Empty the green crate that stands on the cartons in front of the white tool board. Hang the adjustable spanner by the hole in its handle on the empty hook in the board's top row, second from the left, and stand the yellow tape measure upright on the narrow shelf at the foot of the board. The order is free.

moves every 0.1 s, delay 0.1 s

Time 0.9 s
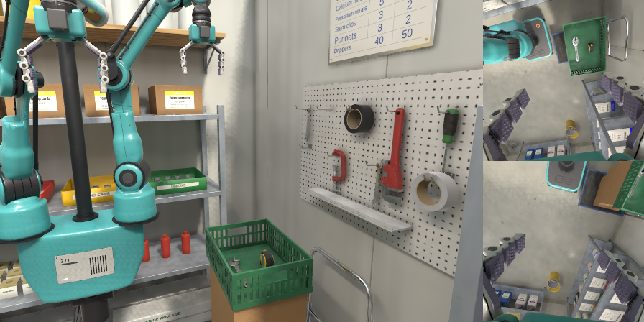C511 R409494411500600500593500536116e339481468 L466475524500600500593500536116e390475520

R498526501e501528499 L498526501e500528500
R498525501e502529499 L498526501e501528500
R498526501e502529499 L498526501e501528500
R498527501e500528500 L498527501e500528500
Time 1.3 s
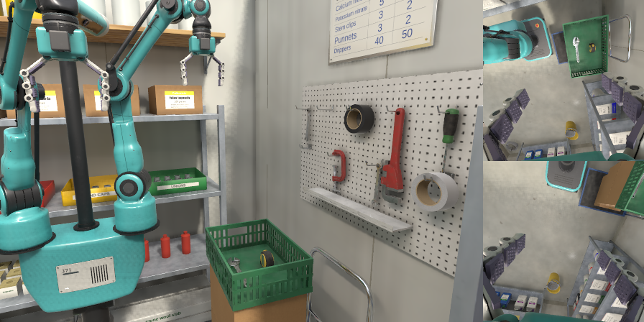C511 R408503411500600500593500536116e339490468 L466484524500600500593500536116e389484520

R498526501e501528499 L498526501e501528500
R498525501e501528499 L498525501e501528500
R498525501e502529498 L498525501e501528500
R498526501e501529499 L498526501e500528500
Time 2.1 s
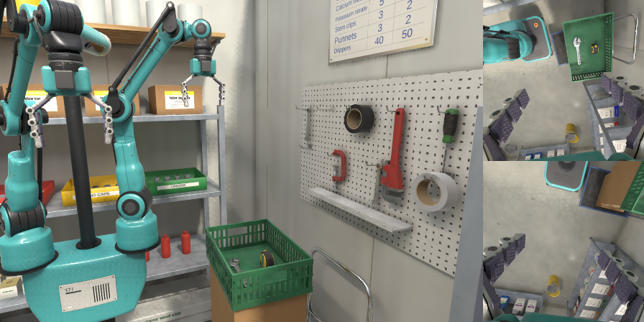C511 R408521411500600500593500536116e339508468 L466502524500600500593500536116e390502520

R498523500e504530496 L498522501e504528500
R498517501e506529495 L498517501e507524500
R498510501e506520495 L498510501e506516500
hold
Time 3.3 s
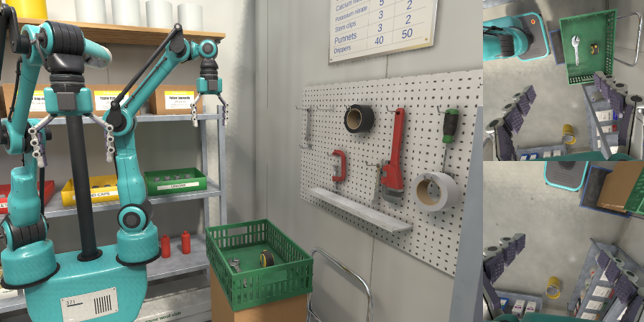C511 R408530411500600500593500536116e341520467 L474521524501600498591500542098e390513520

L542548504493478495500
L541548504493476494500
L539548504493476494500
L538548504494476493500
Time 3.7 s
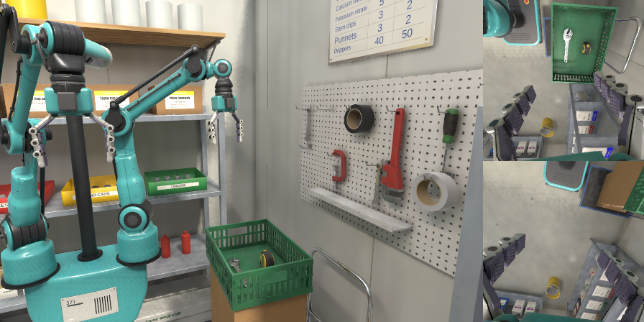C511 R408530411500600500593500536116e341520467 L487535525505600492580500559098e389513520

L537549504494476493500
L537550505495476492500
L536551506495476492500
L535551506495476492500
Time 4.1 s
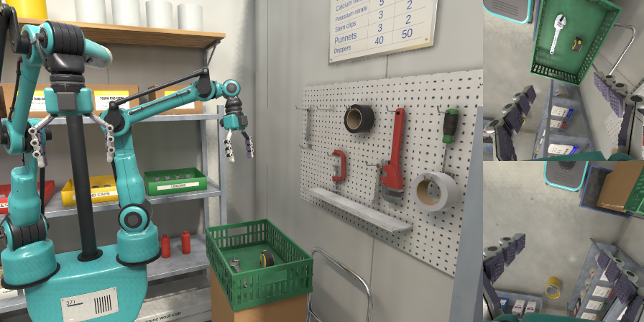C511 R408530411500600500593500536116e341520467 L500551526515598488561500579098e388513520

L533551507496476492500
L531552506496476491500
L527554506497476491500
L522555505498476491500
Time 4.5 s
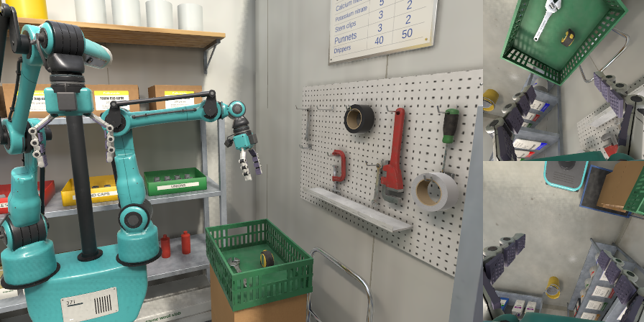C511 R408530411500600500593500536116e341520467 L512569528527596489538500593098e389513520

L516557504498476491500
L510559503499476491500
L505561502499476491500
L502561502500476491500
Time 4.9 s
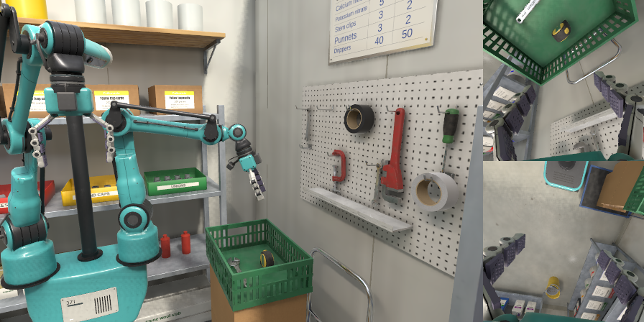C511 R408530411500600500593500536116e341520467 L519588529538592495512500599098e389513520

L502562502501476491500
L502563502501477491500
L502565502501479492500
L501567502501483494500
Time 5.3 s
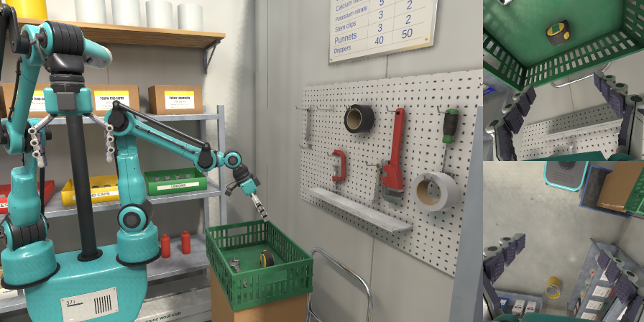C511 R408530411500600500593500536116e341520467 L520609529547588507485500599098e393513521

L501567501501488496500
L501564501
L500553501
L499539501
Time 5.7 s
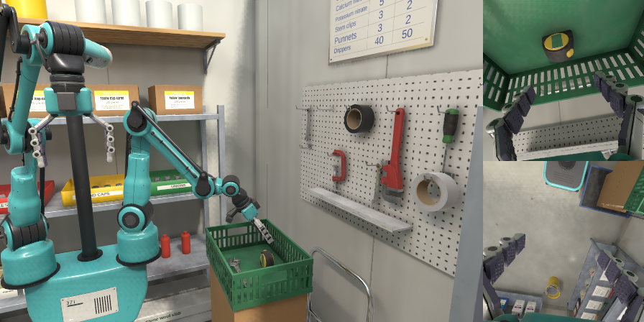C511 R408530411500600500593500536116e341520467 L521631530551584516469500595098e411514521

L498521501
L498509501
hold
hold
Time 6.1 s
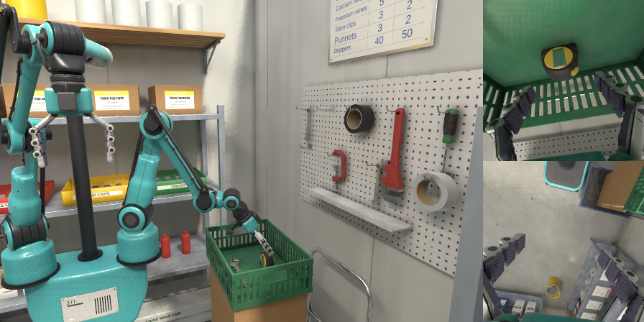C511 R408530411500600500593500536116e341520467 L521642530551585517469500595098e423516521

hold
L499498500
hold
L500502501
L503509502
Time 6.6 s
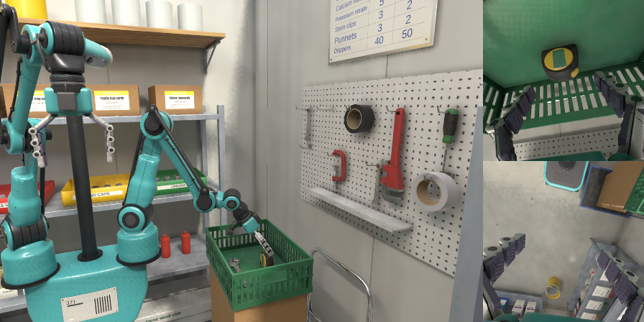C511 R408530411500600500593500536116e341520467 L521642530550585517469500595098e423516521

L505520503
L507530503
L506534502
L503531502
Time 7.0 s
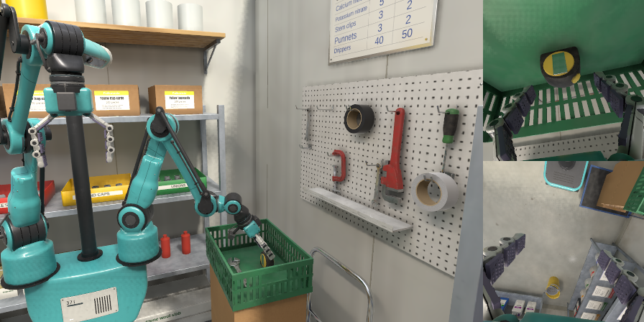C511 R408530411500600500593500536116e341520467 L523647530551585517469500595098e430519521

L500522501
hold
hold
hold
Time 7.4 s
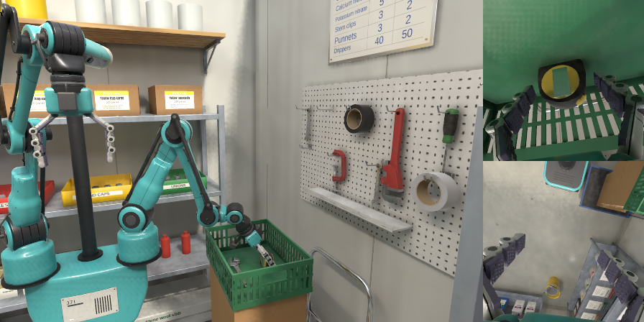C511 R408530411500600500593500536116e341520467 L524656531551585517469500595098e441524521

hold
hold
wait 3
L498496501
hold
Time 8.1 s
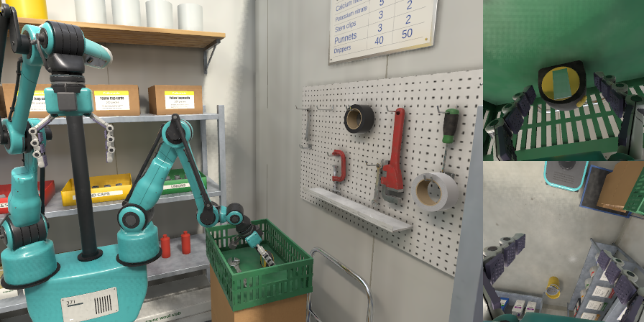C511 R408530411500600500593500536116e341520467 L524656531550585517469500595098e441524521

hold
hold
hold
L499498501500500500460
L499498501500500500460
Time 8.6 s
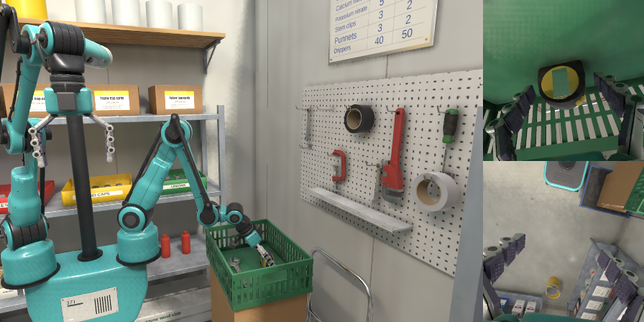C511 R408530411500600500593500536116e341520467 L524656531550585517469500595098e440524521

L499498501500500500460
L499498500500500500460
L499499500500500500460
L499499500500500500490
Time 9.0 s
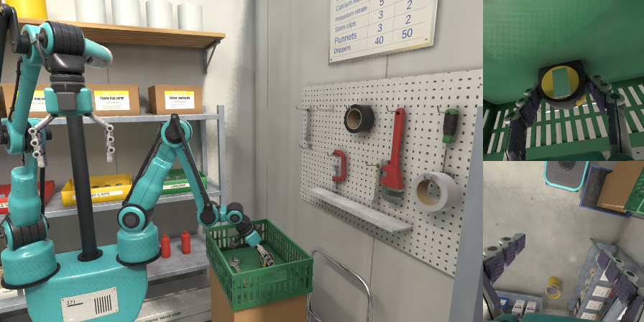C511 R408530411500600500593500536116e341520467 L524656531550585516469500595071e440524521

L499499500500500500490
L499498500500500500490
hold
L499498501
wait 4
L499489501
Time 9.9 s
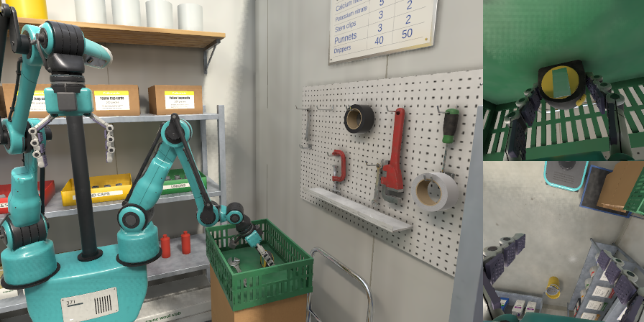C511 R408530411500600500593500536116e341520467 L524656531550585516469500595071e440524521

L499479501
L498461500
L498446500500500499500
L498434500
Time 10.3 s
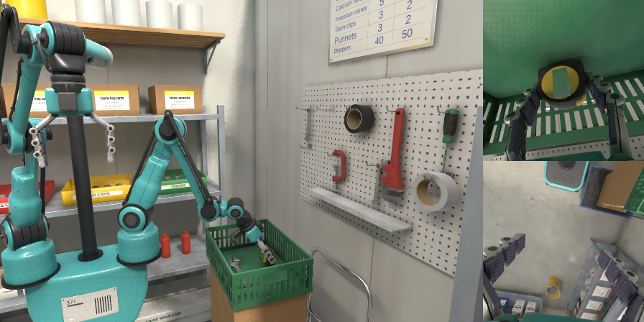C511 R409530411500600500593500536116e341520467 L524649531549585516469500595071e435521521

L498429501
L501427501
L505427502
L514429503500499499500
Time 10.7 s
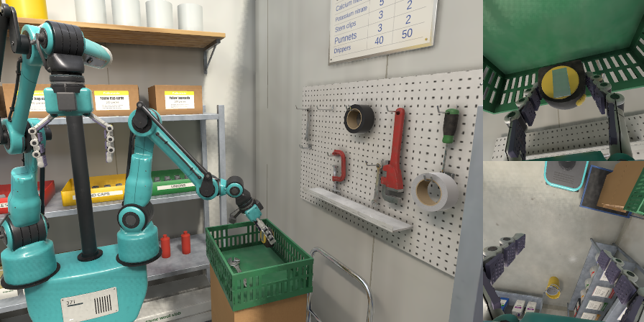C511 R408530411500600500593500536116e341520467 L524624531549585516469500595071e408513521

L522431504
L534437505500498499500
L543443506
L552451507
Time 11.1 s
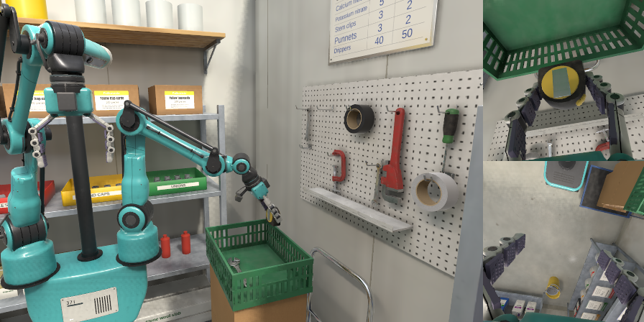C511 R408530411500600500593500536116e341520467 L534604532549585517467500594071e403513521

L557458508501499498500
L561466510501498498500
L564471511
L566476513500499499500
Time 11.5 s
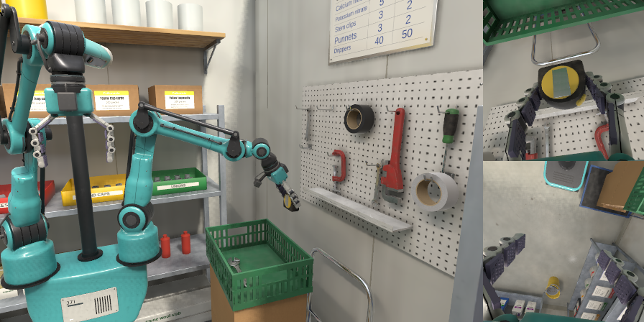C511 R408530411500600500593500536116e341520467 L553592535549585518465500594071e417515521

L566479514500499499500
L567483517
L566486518500499499500
L564490520
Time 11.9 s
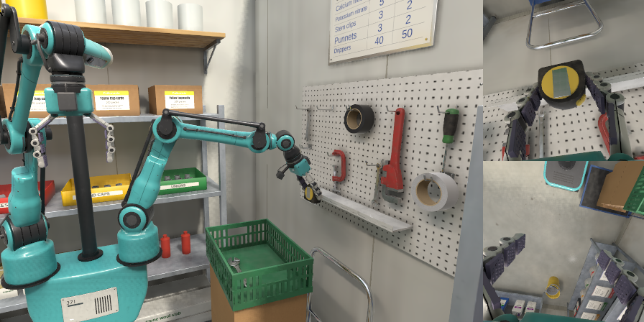C511 R408530411500600500593500536116e340519467 L573587539549585519464500593071e432520522

L559493520
L547496518
L534498514
L519498508
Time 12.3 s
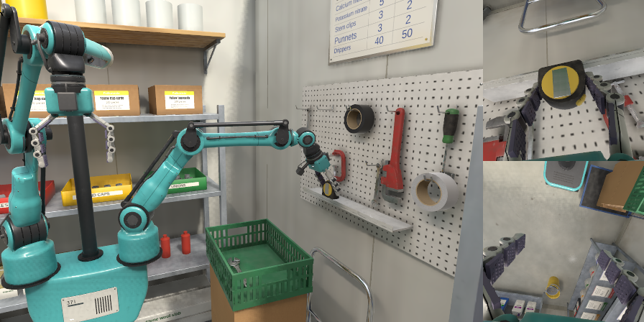C511 R409530411500600500593500536116e340519467 L592586544548585519464500593071e452531525

hold
hold
hold
hold
